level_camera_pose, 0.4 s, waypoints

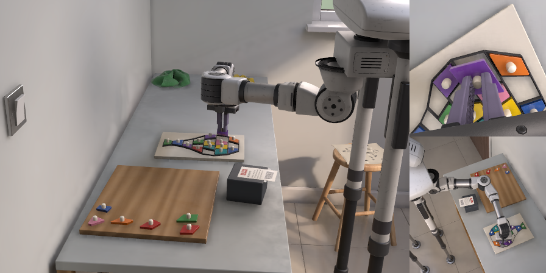R 80 794 2014, 0 100 0, 92 0 -39, 11. Base. Camera 851, 1 38 92, 100 -2 0
R520698754500600500592500461011 B500500500

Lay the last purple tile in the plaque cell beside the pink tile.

R520701754500600500592500462006 B499500500
